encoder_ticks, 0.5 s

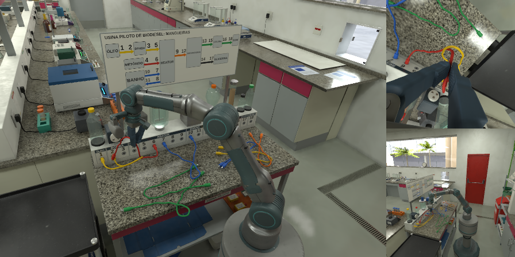R joints -46 29 66 -1 81 22, 472 449 273, 7 5 -100, -41 91 2, 4. Torso joints 97. Base. Camera -462 527 962, 78 -30 -55, -34 -94 4
1527,2373,2795,2041,2967,2298,4,97,0,0,2048

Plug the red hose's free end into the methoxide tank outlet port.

1552,2349,2771,2016,3006,2331,0,97,0,0,2048
